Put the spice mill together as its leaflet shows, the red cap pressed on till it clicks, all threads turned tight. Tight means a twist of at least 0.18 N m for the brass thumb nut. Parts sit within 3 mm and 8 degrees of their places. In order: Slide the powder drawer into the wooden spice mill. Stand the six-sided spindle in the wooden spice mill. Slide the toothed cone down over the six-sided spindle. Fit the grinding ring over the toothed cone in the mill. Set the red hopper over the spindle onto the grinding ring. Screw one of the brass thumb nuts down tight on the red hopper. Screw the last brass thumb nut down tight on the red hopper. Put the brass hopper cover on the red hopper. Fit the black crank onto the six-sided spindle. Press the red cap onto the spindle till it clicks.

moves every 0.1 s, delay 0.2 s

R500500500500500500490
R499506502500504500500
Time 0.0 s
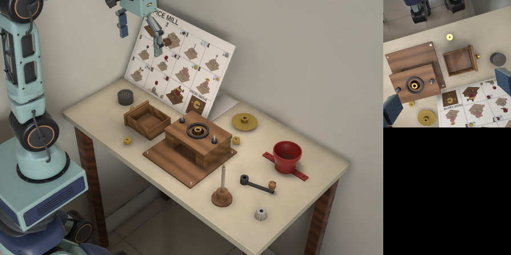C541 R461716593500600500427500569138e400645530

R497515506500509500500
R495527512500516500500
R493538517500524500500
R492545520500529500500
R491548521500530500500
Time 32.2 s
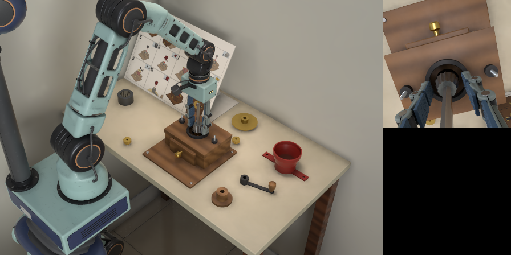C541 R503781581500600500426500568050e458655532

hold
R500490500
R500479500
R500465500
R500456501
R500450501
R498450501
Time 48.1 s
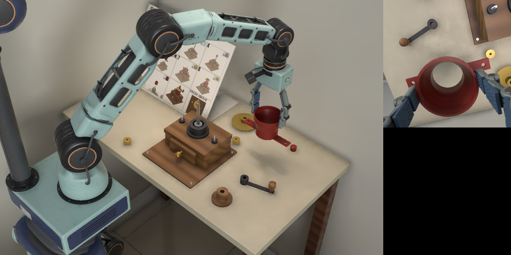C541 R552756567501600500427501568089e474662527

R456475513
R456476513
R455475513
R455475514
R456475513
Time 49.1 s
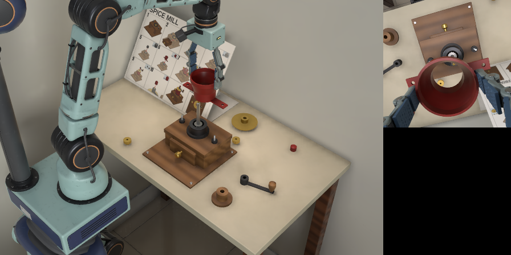C541 R505736581501600500427501568089e444648519

R501541500
R501539499
R500530500
R500521500
R500510500
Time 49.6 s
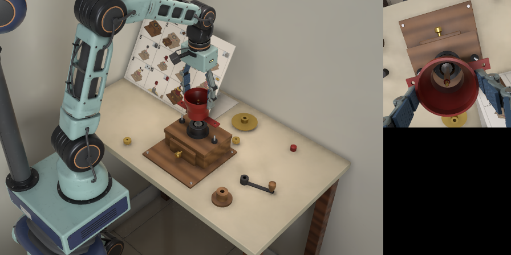C541 R503757581500600500427500568089e449650524

hold
hold
hold
hold
R500502500499500500500
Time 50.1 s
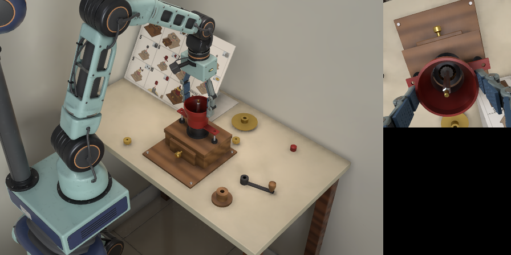C541 R503761581500600500427500568089e450650524

R500505500
R500507500
R500507500
R500506500
R500506500
R500507500
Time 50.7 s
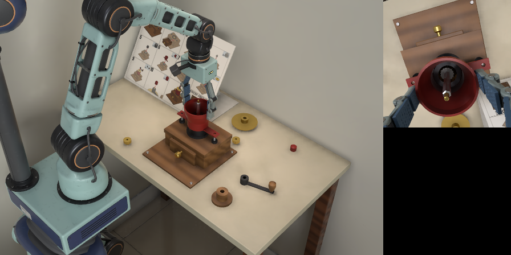C541 R503765581500600499427501568089e452651526

R500508500
R500508500
R500507500
hold
R500500500
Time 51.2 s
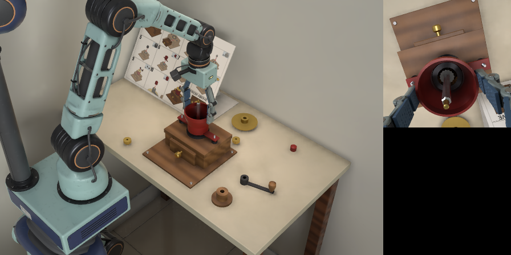C541 R503769581500600499427500568089e454652527

hold
hold
R500500500500500500515
hold
hold
hold
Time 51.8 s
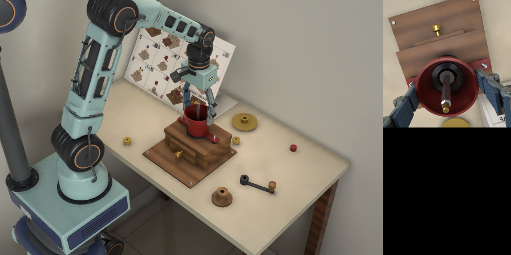C541 R503770582500600499427501568092e454652527

hold
hold
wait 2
R500491500
R499480499
R494468495500503500500
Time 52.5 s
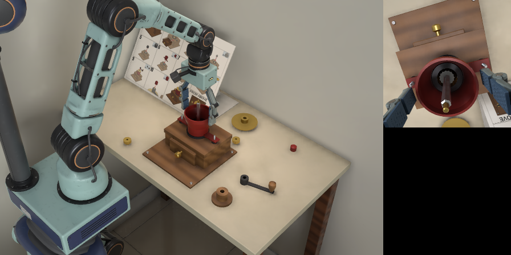C541 R504768581500600499427501568104e453652527

R488465490500506500460
R477479480500508500460
R467500472500508500460
R462514471500509501460
R459519474500509501460
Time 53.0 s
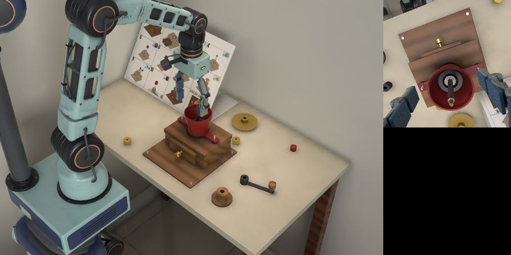C541 R494757573501600500434501575083e440647517

R458523481499509500473
R456525489499508500500
R456526499500508501500
R457525508500509501500
R459524517500509501500
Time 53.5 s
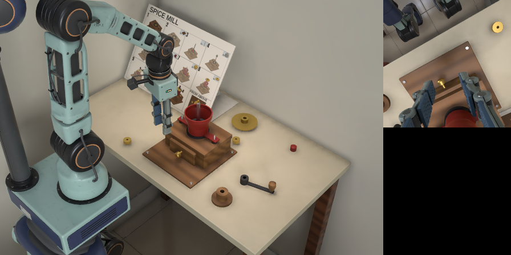C541 R471770565501600499448501585042e429645510

R461524524500508501500
R465522531501508500500
R468521535501509500500
R473523534501509501500
R479525529501508501500
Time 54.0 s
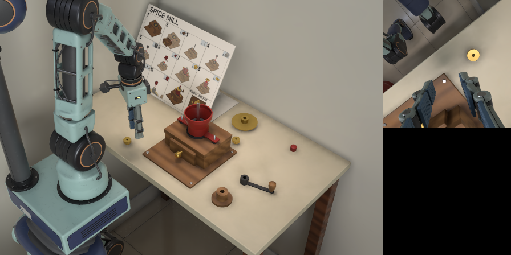C541 R451782578501600499462501593042e435647522

R487522518501506500500
R494518508
R499510502501501500500
hold
hold
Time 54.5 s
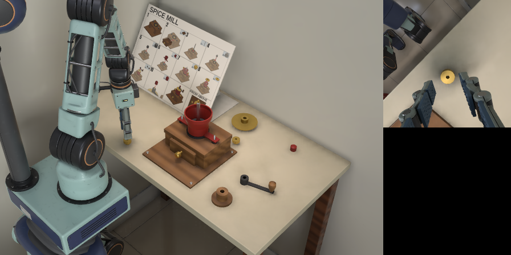C541 R444793587500600500471500596042e440651535

hold
R500506500
R500513500e509506510
R500516500e509507513
R500516500
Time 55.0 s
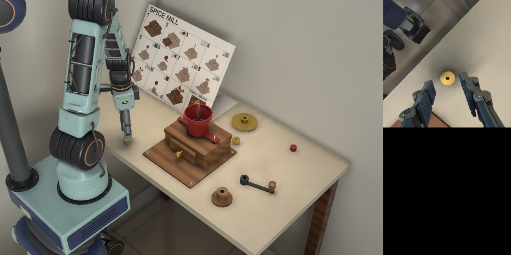C541 R444795586500600500471500596042e442652537

R499514500
R500510499
R500504500
R500501500
hold
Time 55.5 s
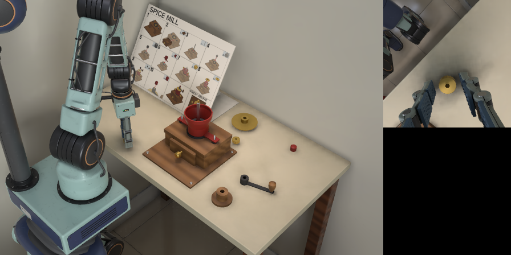C541 R444801586500600500471500596042e444655543

R501500500500501500460
R500500500500501500460
R500500500500500500460
R500500500500499500464
hold
hold
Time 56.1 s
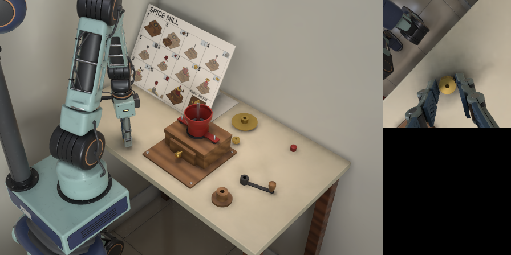C541 R444801586500600500471500596025e444655543

hold
hold
R500491500500502500500
R502481500500503500500
R510471501500507500500
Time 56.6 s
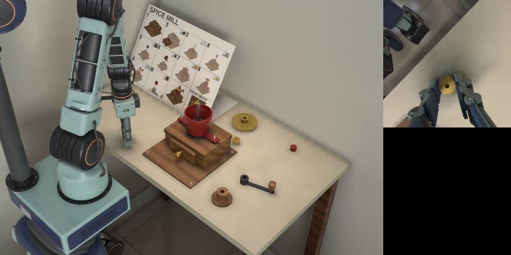C541 R444801586500600500471500596025e444654542

R519466503500511500500
R529465504500513501500
R536467505500514501500
R539469506499514500500
R538470506499514499500
